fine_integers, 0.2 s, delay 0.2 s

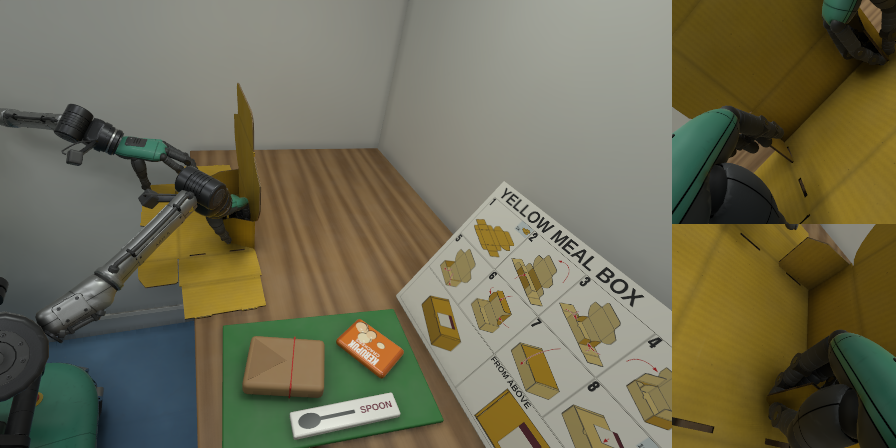R 600 25 818, 18 -3 -98, 33 94 3, 0, tips 16 44 122, 21 57 124, 5 53 123, -12 54 122, -23 54 109. L 500 215 854, 41 1 -91, -88 26 -39, 96, tips 15 12 123, 21 -106 124, 4 -106 125, -12 -107 121, -28 -104 102. Base. Camera 500 -640 1350, 39 72 -58, 91 -39 13
59978,2469,81791,4949,29172,-16,0,1598,4359,12159,2133,5683,12447,451,5335,12297,-1218,5360,12177,-2264,5408,10881,50007,21499,85356,-16984,22055,-3540,9600,1517,1239,12296,2136,-10580,12420,387,-10606,12498,-1231,-10657,12130,-2812,-10440,10220,0,0,0

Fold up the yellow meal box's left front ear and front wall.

59994,2353,79657,4953,29548,-399,0,1875,6832,10848,2011,4039,11751,459,4937,12126,-1219,5395,12177,-2707,5515,10933,46157,25934,84248,-15434,22160,-4147,9600,1483,1192,12341,2107,-10567,12423,391,-10567,12545,-1250,-10690,12154,-2811,-10439,10221,-9,-2,2
